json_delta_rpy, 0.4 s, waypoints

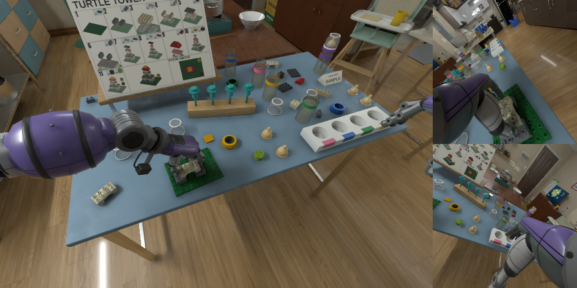R 387 -370 1022, 0 0 -100, 100 8 0, 96, tips 15 -12 123, 21 106 124, 4 106 125, -13 107 122. L 460 81 819, 0 0 -100, -42 91 -1, 40, tips 16 -8 124, 15 -81 125, 6 -45 63, -10 -43 55. Base. Head 0 52. Camera 159 0 1313, 61 0 -79, 0 -100 0

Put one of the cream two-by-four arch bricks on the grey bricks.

{"right": {"position": {"x": 0.0, "y": -0.1, "z": -0.2}, "thumb": {"thumb_x": -0.2, "thumb_y": 0.1, "thumb_z": 0.0}, "index": {"index_x": 0.1, "index_y": -0.1, "index_z": 0.0}, "middle": {"middle_x": -0.1, "middle_y": -0.1, "middle_z": 0.0}, "ring": {"ring_x": 0.0, "ring_y": -0.1, "ring_z": 0.0}}, "left": {"position": {"x": -0.1, "y": -0.3, "z": -10.1}, "rotation": {"roll": 0.0, "pitch": -0.1, "yaw": 0.0}, "grip": 0.26, "thumb": {"thumb_x": 0.3, "thumb_y": -19.9, "thumb_z": -1.7}, "index": {"index_x": 2.3, "index_y": 18.7, "index_z": -2.8}, "middle": {"middle_x": 0.0, "middle_y": -0.1, "middle_z": 0.0}, "ring": {"ring_x": 0.0, "ring_y": 0.0, "ring_z": -0.1}}, "head": {"pan": -0.1, "tilt": -0.2}}
